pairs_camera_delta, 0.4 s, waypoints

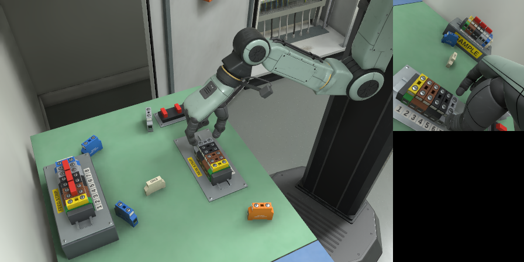R 22 15 983, 0 69 73, -91 31 -29, 27, tips 20 24 148, 21 87 150, 8 54 76, -14 52 68. Base. Camera 794, 0 -70 -72

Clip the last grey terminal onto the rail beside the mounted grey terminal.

position x=-18 y=-20 z=-2 rotation rx=-0.1 ry=+8.2 rz=+8.6 grip=+10 thumb thumb_x=+0 thumb_y=-7 thumb_z=+0 index index_x=-1 index_y=+9 index_z=+0 middle middle_x=+0 middle_y=-2 middle_z=+12 ring ring_x=+0 ring_y=-3 ring_z=+10 | base forward=+0 left=+0 turn_left=+0.0
